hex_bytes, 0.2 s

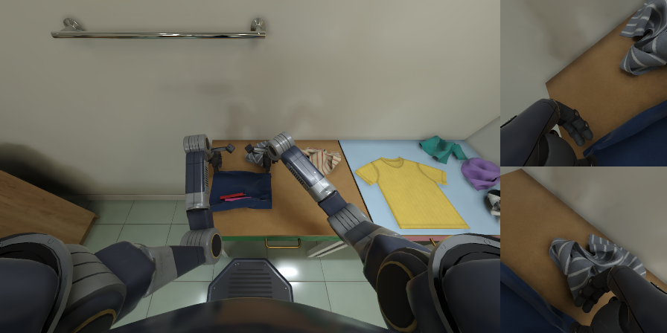R 77 622 435, -3 98 -21, -1 21 98, 18, tips 15 30 124, 23 63 125, 7 63 125, -10 40 66, -21 39 60. L -148 620 434, 3 98 -20, 0 -20 -98, 18, tips 15 -30 124, 24 -63 125, 6 -64 125, -10 -41 66, -22 -39 60. Base. Head 0 54. Camera 1447, 0 82 58, 100 0 0

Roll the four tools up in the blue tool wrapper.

7D17857867AA7E5804CE78008008008008008008008008008008008008008008008408B77808727E47FDCD9800800800800800800800800800800800800800800800800800800800800
